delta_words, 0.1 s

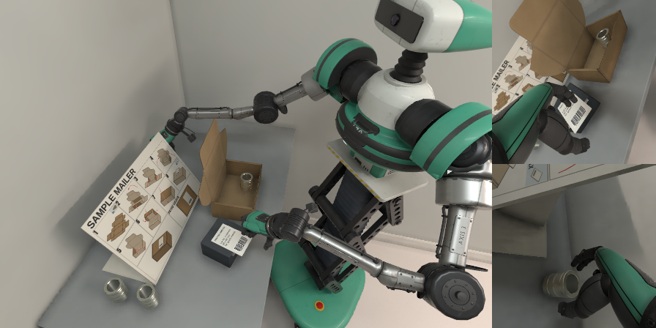R -342 807 874, -16 97 20, -76 0 -65, 68, tips 15 5 124, 23 88 125, 7 88 125, -10 41 66, -21 39 60. L 47 741 453, -12 99 -3, 64 6 -77, 68, tips 15 -5 124, 24 -88 126, 7 -88 125, -10 -40 66, -21 -39 59. Base. Camera 878, 1 69 72, 100 -2 0

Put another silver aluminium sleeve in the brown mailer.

R down 16 tipaway 0 close 1t500500500m500500500r500500500l500500500 L right 0 close 1t500499500i500500500m500500500r500500500l500499499 B500500500
